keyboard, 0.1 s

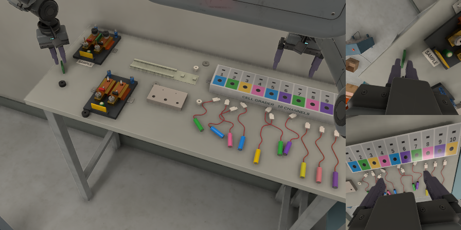R 374 634 718, 0 100 0, 94 0 -33, 94. L -388 766 891, 0 100 0, 95 0 31, 16. Base. Camera 819, 2 77 64, 100 -2 0

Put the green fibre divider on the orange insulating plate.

L> f5
